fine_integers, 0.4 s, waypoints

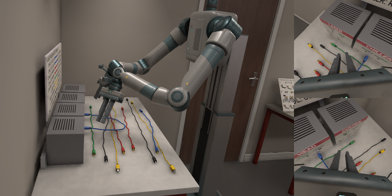R 671 -206 126, 38 -33 -86, -66 -75 0, 21. L 670 195 126, 37 33 -87, 68 -74 1, 20. Base. Camera 754 1286 598, -26 -92 -29, -96 24 11
67062,-20590,12595,26839,-10183,7250,2088,67012,19514,12585,-26751,-10431,-7230,2039,0,0,0

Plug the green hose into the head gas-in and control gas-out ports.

67190,-28461,10265,22624,-16090,6061,2088,67142,27401,10226,-22446,-16253,-6047,2039,8,-2,0
